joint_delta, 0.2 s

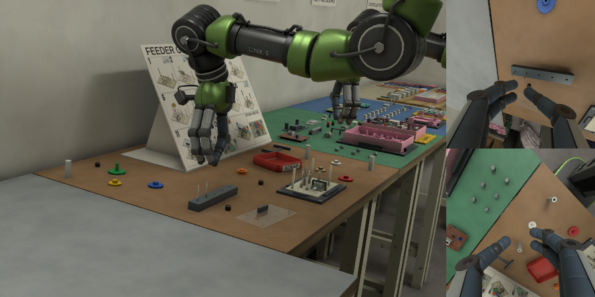R joints 3 -16 115 -27 -69 -135, 404 -287 118, -1 0 -100, -71 71 0, 31, tips 0 -25 146, 12 23 147, -12 23 146. L joints 2 8 87 24 -105 94, 470 232 95, -19 28 -94, -6 -96 -27, 10, tips 0 14 146, 12 -13 146, -12 -13 147. Torso joints 739. Base. Camera -87 1169 391, 48 -84 -25, -86 -51 9

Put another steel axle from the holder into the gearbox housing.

R500500500500500500501t500500500i500500500m500500500 L505505490489508506501t500500501i500500500m500500500 B500500500
